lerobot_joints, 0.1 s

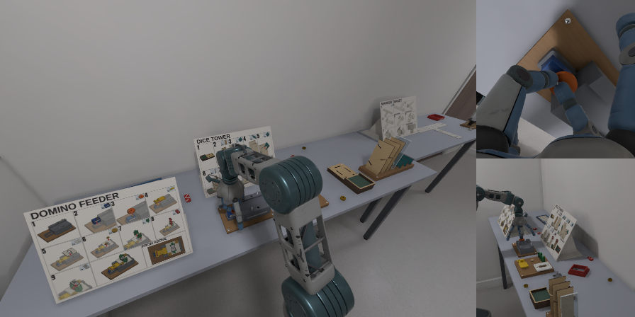R joints -23 -24 24 95 2 62 96, 494 358 73, 1 -1 -100, 63 -78 1, 1, tips 0 -9 157, 97 0 156, 0 10 157, -98 0 156. Torso joints 502. Base. Camera 24 188 689, 78 23 -58, 29 -96 0
{"j1.pos": -23.0, "j2.pos": -24.0, "j3.pos": 23.6, "j4.pos": 94.7, "j5.pos": 1.7, "j6.pos": 61.9, "j7.pos": 96.3, "grip.pos": 1, "thumb_x.pos": 0.0, "thumb_y.pos": -9.4, "thumb_z.pos": 157.2, "index_x.pos": 97.4, "index_y.pos": 0.0, "index_z.pos": 155.6, "middle_x.pos": 0.0, "middle_y.pos": 10.4, "middle_z.pos": 156.7, "ring_x.pos": -97.8, "ring_y.pos": 0.0, "ring_z.pos": 156.0, "t1.pos": 502.4, "forward.pos": 0.0, "left.pos": 0.0, "turn_left.pos": 0.0}

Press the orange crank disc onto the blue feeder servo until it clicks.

{"j1.pos": -22.9, "j2.pos": -23.9, "j3.pos": 23.7, "j4.pos": 94.5, "j5.pos": 1.6, "j6.pos": 62.0, "j7.pos": 96.2, "grip.pos": 0, "thumb_x.pos": 0.0, "thumb_y.pos": -0.7, "thumb_z.pos": 152.5, "index_x.pos": 98.1, "index_y.pos": 0.0, "index_z.pos": 155.7, "middle_x.pos": 0.0, "middle_y.pos": 0.2, "middle_z.pos": 151.2, "ring_x.pos": -97.6, "ring_y.pos": 0.0, "ring_z.pos": 156.1, "t1.pos": 502.3, "forward.pos": 0.0, "left.pos": 0.0, "turn_left.pos": 0.0}
